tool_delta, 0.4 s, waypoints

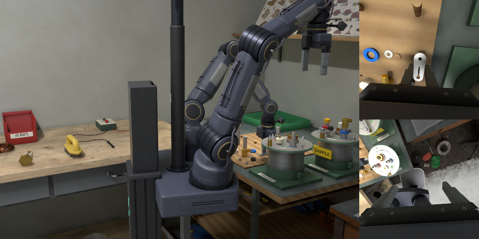R 455 160 1314, 0 100 0, 20 0 -98, 110. L 411 607 1749, 0 100 0, 45 0 -89, 25. Base. Camera 655, 0 25 97, 100 1 0

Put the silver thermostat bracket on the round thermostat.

R499500500500500500500 L475539348500500500475 B500500500
